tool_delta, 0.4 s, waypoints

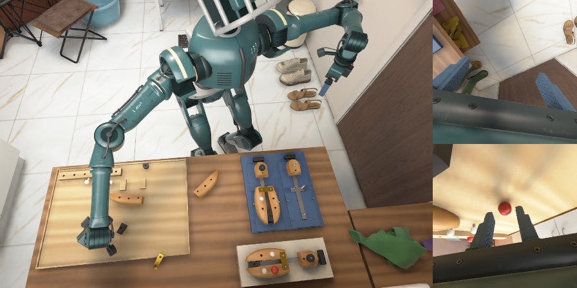R -435 948 166, -48 81 34, -57 0 -82, 36. L 469 775 687, -1 100 0, 59 0 81, 110. Base. Camera 1756, 1 89 46, 100 -2 0

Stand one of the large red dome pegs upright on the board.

R504501498500481500500 L500500501 B500500500
